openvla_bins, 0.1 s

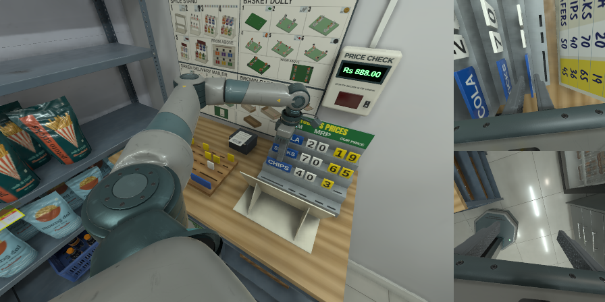R 551 344 36, 0 76 65, 54 55 -64, 128. L 225 22 734, 1 76 65, -54 55 -63, 21. Base. Head 57 41. Camera 637, 0 -76 -65

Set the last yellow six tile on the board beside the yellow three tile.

128 128 128 128 128 128 255 112 122 136 128 128 128 42 128 128 128 128 128
